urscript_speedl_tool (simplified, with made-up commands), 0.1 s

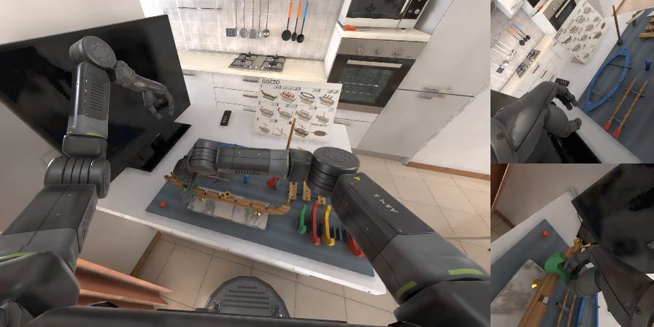R -191 484 365, 7 95 30, -96 -2 28, 6, tips 15 35 124, 24 56 125, 7 57 125, -10 43 56, -22 42 51. L -295 312 539, 0 100 0, -67 0 -75, 25, tips 15 -27 124, 24 -67 125, 6 -67 125, -10 -40 66, -22 -39 60. Base. Head 3 47. Camera 1480, 0 73 68, 100 0 0

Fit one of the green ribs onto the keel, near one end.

right: speedl(in_tool([0.000, 0.000, 0.000, 0.00, 0.00, 0.00]), a=5)
right: rq_move(255)
right: set_thumb([0.000, 0.000, 0.000])
right: set_index([0.000, 0.000, 0.000])
right: set_middle([0.000, 0.000, 0.000])
right: set_ring([0.000, 0.000, 0.000])
right: set_little([0.000, 0.000, 0.000])
left: speedl(in_tool([0.000, 0.000, 0.000, 0.00, 0.00, 0.00]), a=5)
left: rq_move(188)
left: set_thumb([0.000, 0.000, 0.000])
left: set_index([0.000, 0.000, 0.000])
left: set_middle([0.000, 0.000, 0.000])
left: set_ring([0.000, 0.000, 0.000])
left: set_little([0.000, 0.000, 0.000])
set_base([0.000, 0.000, 0.00])
set_head([0.00, 0.00])
